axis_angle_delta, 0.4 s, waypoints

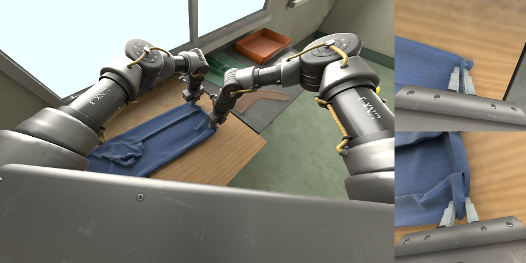R 507 -38 17, 3 15 -99, 66 -74 -10, 23. L 646 87 18, 9 8 -99, 66 -75 0, 7. Base. Head 6 60. Camera 115 6 618, 50 5 -87, 10 -99 0

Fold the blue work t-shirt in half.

right position: -0.5 0.5 -0.4; rotation: 0.76 0.65 0.10 1.9; gripper: 1.1
left position: 0.0 0.1 -0.3; rotation: 0.65 0.72 -0.25 0.2; gripper: 0.7
base: 0.0 0.0 0.0
head: -0.2 0.0
